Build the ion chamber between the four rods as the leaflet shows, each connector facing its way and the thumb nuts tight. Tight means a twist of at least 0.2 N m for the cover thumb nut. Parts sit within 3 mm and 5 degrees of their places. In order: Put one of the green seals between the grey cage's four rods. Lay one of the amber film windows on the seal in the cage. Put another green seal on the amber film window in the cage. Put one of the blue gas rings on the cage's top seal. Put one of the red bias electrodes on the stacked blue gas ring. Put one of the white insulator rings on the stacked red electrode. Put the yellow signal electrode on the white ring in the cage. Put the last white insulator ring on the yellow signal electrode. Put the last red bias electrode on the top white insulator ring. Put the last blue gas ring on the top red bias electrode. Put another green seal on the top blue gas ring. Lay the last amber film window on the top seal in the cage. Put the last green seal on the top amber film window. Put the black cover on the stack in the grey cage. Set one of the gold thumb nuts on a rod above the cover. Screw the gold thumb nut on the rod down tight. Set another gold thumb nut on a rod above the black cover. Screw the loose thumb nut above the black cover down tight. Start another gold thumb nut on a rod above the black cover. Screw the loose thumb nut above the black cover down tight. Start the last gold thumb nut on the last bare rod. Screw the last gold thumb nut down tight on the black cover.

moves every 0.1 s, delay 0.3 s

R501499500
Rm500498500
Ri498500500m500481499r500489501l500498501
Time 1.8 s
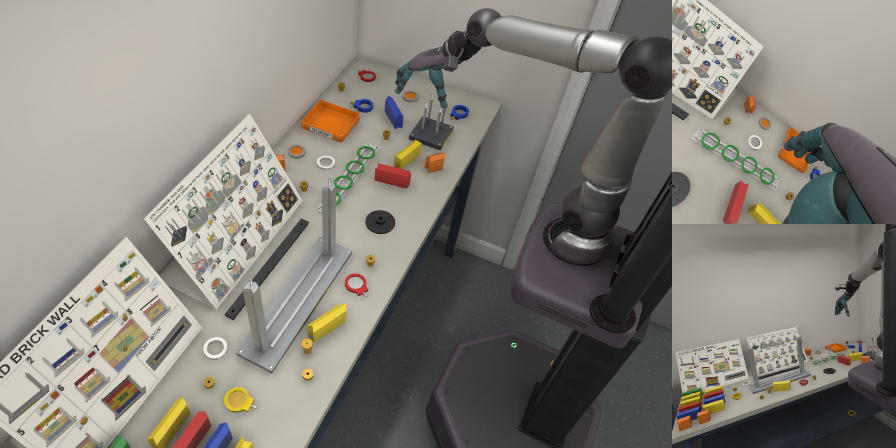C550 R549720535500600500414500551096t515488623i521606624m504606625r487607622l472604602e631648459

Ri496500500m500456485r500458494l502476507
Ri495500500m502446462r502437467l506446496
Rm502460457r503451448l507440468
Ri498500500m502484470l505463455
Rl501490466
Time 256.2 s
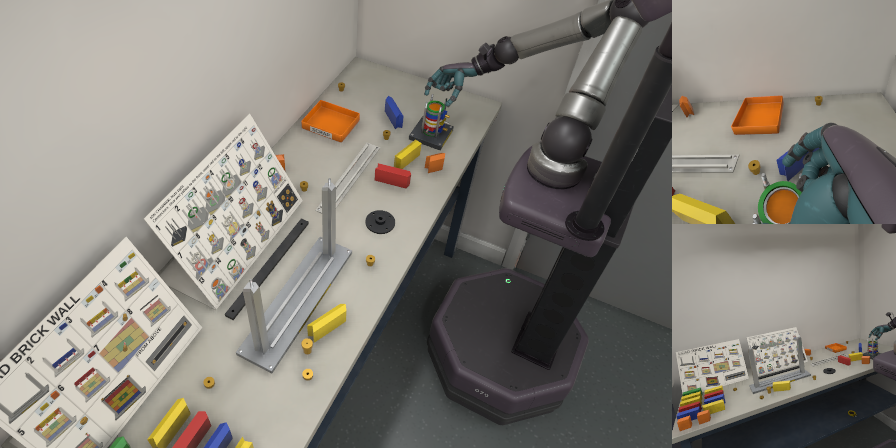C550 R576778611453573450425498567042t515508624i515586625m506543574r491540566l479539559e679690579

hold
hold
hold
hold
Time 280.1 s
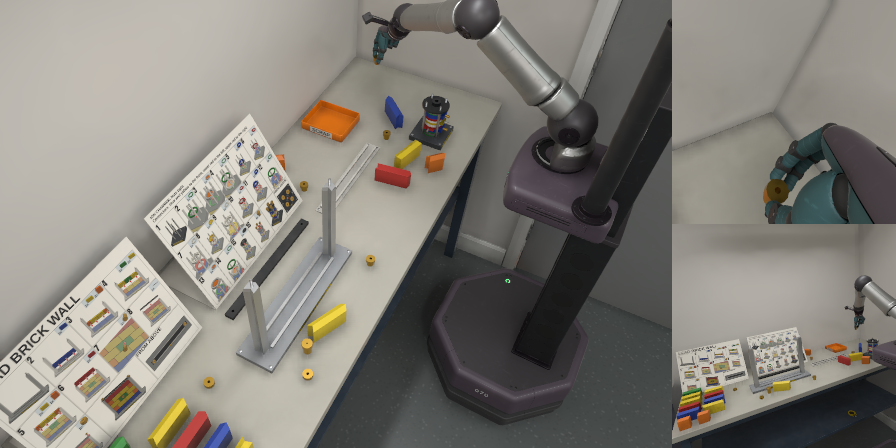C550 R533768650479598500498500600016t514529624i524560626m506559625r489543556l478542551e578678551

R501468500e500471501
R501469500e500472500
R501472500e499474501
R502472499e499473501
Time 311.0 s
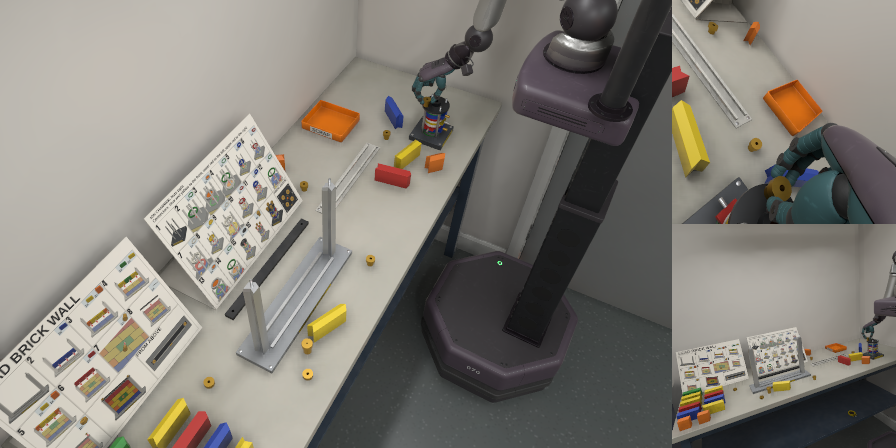C550 R568779608500600500401500513017t515533624i524564625m506565625r490540563l479539557e616643624

R499499499501557500500t502518494i499493498m500492497l500500498
R500499499501561499500t504521493i499493498m500491497r500501498l500500498
R501499499502562499500t504522492r500501498l500501498e457509480
R501499499501563499500
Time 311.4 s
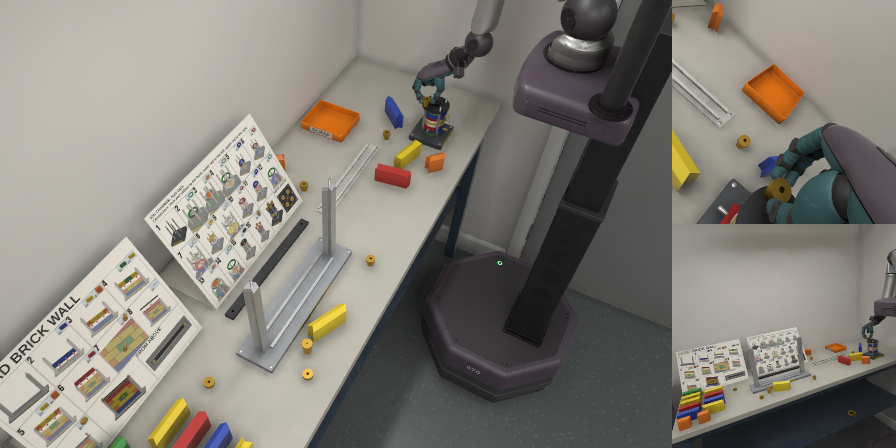C550 R568779608499600499409500541017t514531624i524562625m506564625r490540559l479540554e607643621

R501499500501563499500r499501499l500501499
R500499500501564499500e477511489
R500499500500564499500
R500499500500564499500t504521493r500502499l500501499
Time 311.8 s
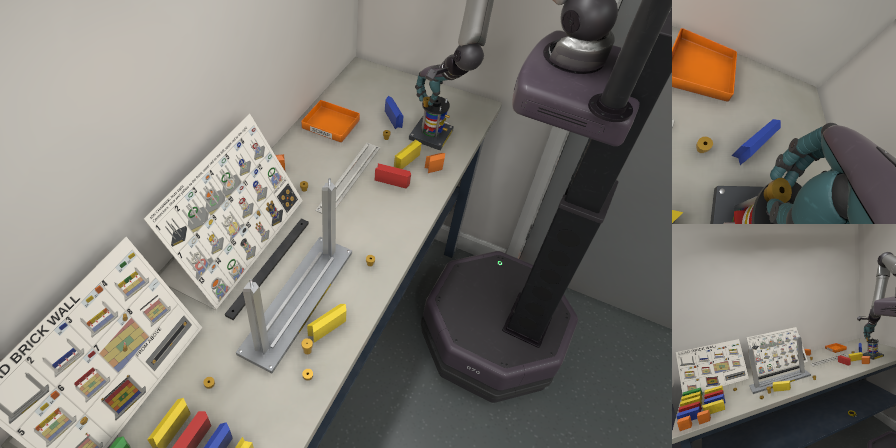C550 R568779608499600499452500588016t514532624i524562625m506563625r490541557l479541552e594645615

R500499500500564500500e497517504
R500499500500564500500
R500499500500564500500
R500499501499563500500
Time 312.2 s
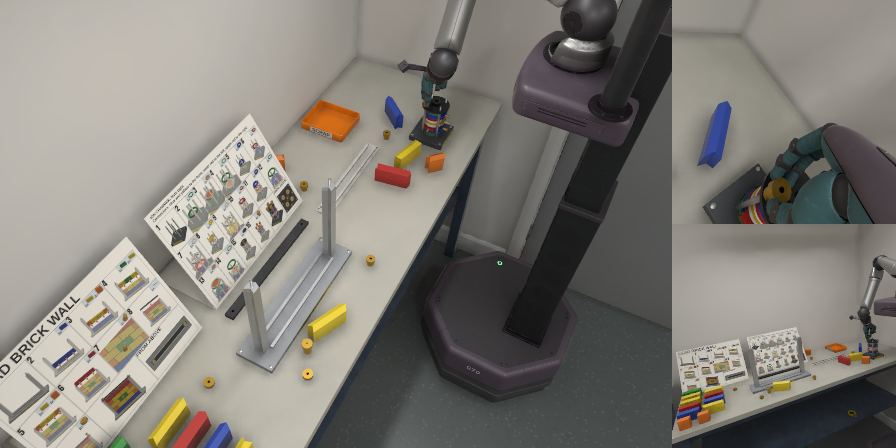C550 R567779608499600500518500598016t514532624i524562625m506563625r490542556l478542551e588649613

R501499501499563500500
R501499501499564500500
R501499501499564500500e523521518
R501499501499564500500
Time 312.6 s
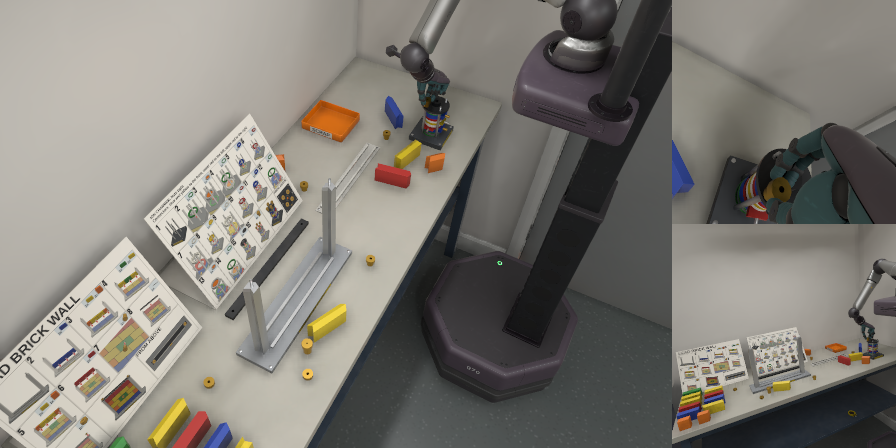C550 R567779608500600501576500566016t515532624i524562625m506563625r490543556l478542551e589655615

R502499501500564500500
R502499501500564500500
R502499501500564500500
R502499501499562500500
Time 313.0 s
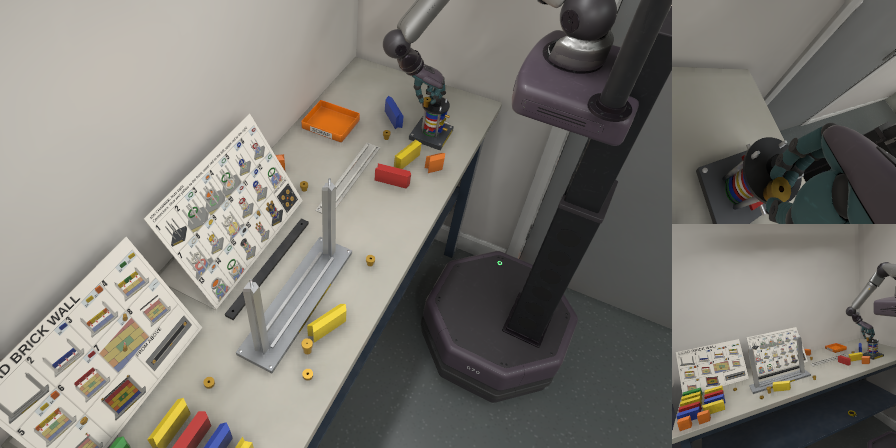C550 R567779608500600500600500504016t515532624i524563625m506563625r490543556l478542551e595661620

R502499501499554500500
R502499501499544500500t503516495i498494498m499493497
R502499500500529500500t501506498i499498499m500498499
R502499500t500499500i500501500m500501500
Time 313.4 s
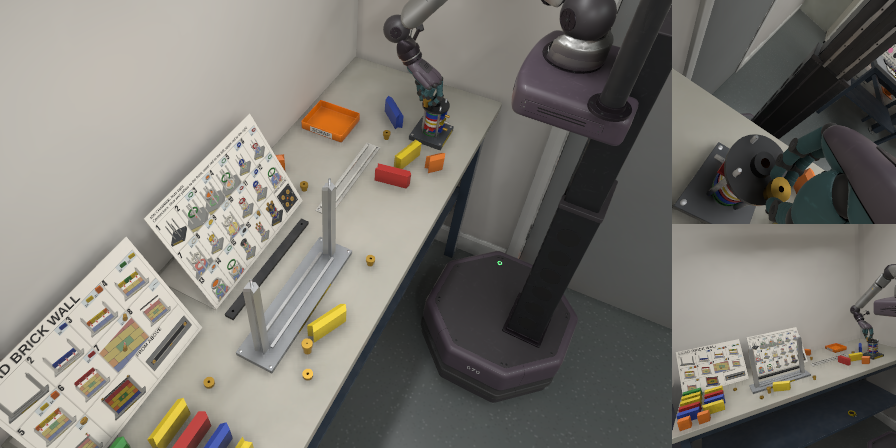C550 R567779609500600501581500441016t515532624i524563625m506563625r490543556l478542551e605665625

Rt500497500i501503500m501503500
Rt501496500i501505500m500505500
Rt501494500i500506500m500506500r500498504l501498503
Ri499503500m500503500r500499503l501497504
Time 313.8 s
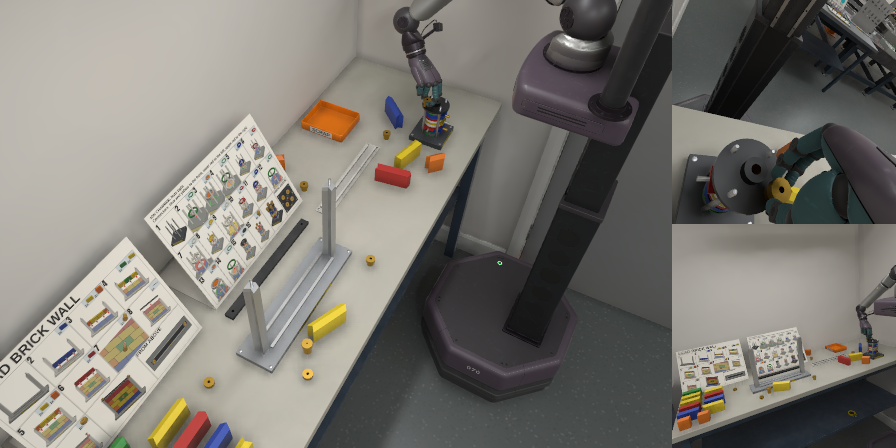C550 R568779609500600500553500415019t515531624i524563625m506564625r490543556l478542551e613666628

Rt500497500r500498507l500499503
Rm500499500r500500504l500499502
Rr500500504l500500502
Rr500500502
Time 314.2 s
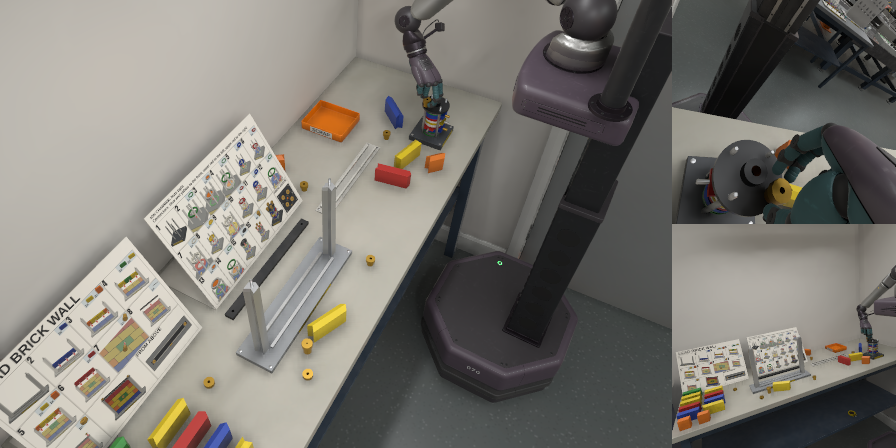C550 R568779609500600500551500414030t515525624i524569625m506570625r490542559l479540553e613666628

Rr500500502l500500502
Rr500500502
Rl500500502
Rr500499501
R501499499500499500500
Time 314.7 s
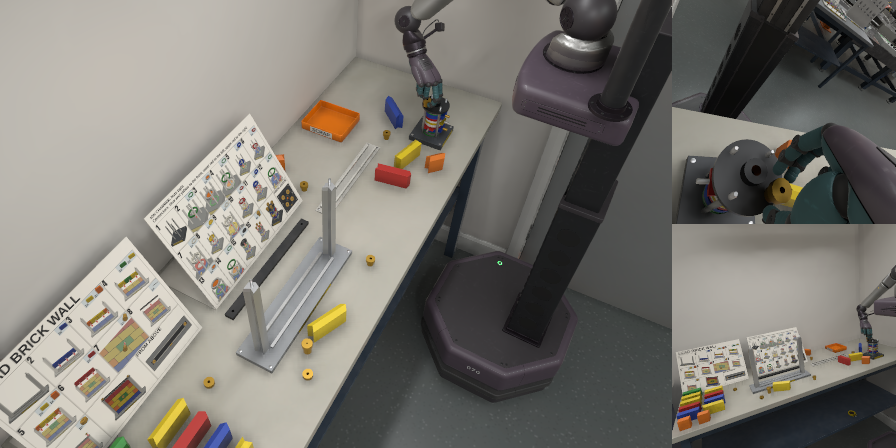C550 R568779609500600500551500414031t515524624i524569625m506569625r490541565l478540557e613666628

R500495499500492500500l501500501
R499490498500482500500
R499489498500463500500
R500490498500445500500l500499501
R500494498500432500500
R500496498500426500500
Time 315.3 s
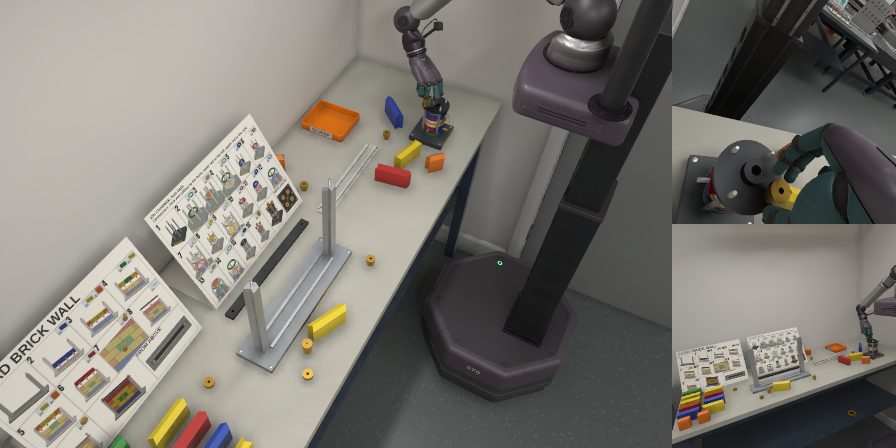C550 R568778609500600500557500418031t515524624i524569625m506569625r490540566l479540559e612665628

R500498498501424500500
R501498499501423500500
R501499498501423499500
R501499499501422499500e480476482
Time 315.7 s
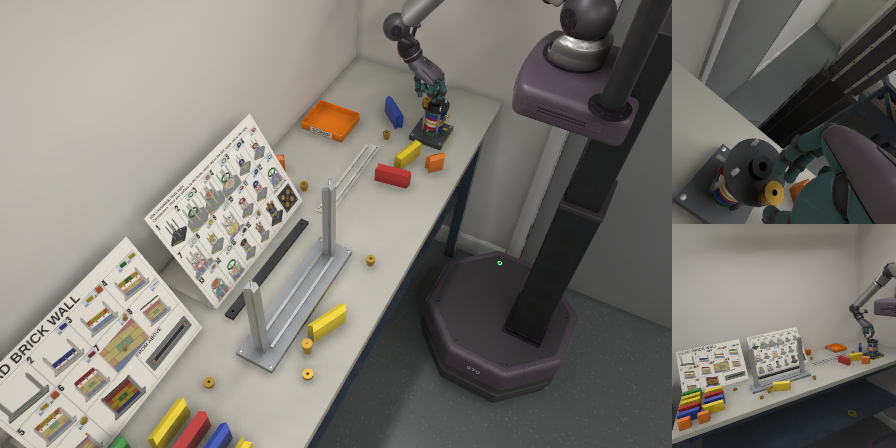C550 R567776608499600500595501467031t515524624i524569625m506569625r490540566l478539560e601661623

R501499498501422499500
R501499498500422500500
R502499498500423500500e496476489
R502499498500423500500
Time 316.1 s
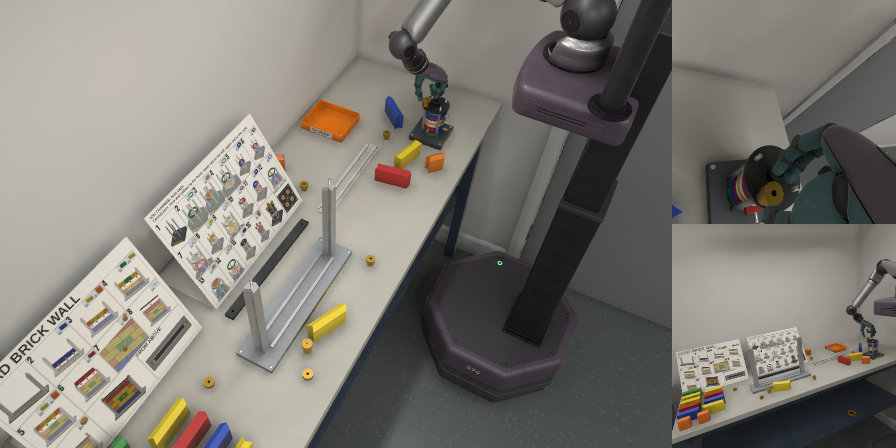C550 R568775608500600500588500547031t515524624i524569625m506569625r490540566l478539560e592654617

R502499497500423500500e511481500
R503499497500424500500
R503499497500425500500e530486513
R504499497500426500500
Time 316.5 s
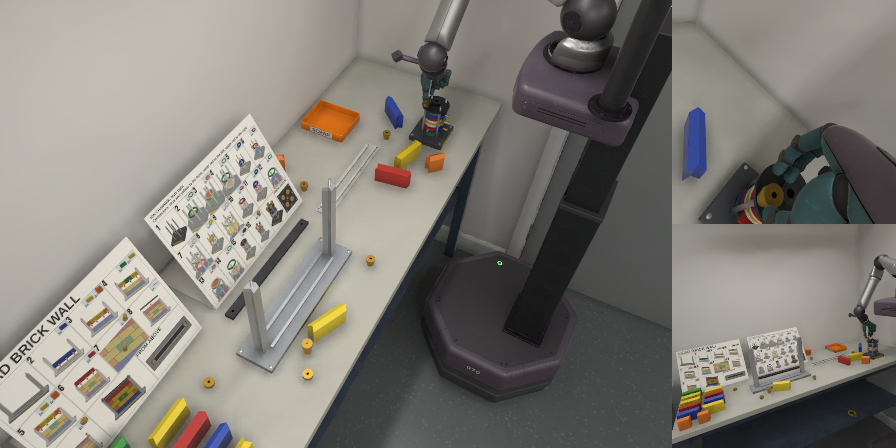C550 R567775609500600500525500597031t515524624i524569625m506569625r490540566l478539560e590647613

R504499497499428500500
R505500498499432500500
R506504499500444500500
R506507500500459500500
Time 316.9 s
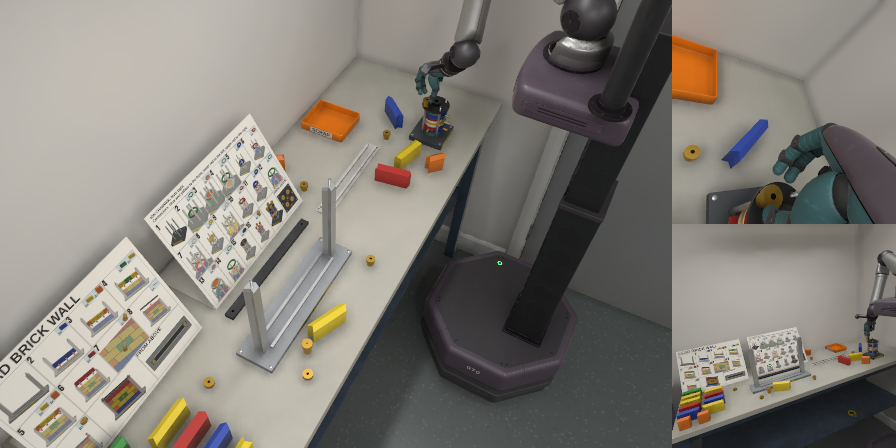C550 R567775609500600500447499585031t515524624i524569625m506569625r490540566l478539560e597642616

R506507501500475500500e527508513
Re518506509
hold
hold
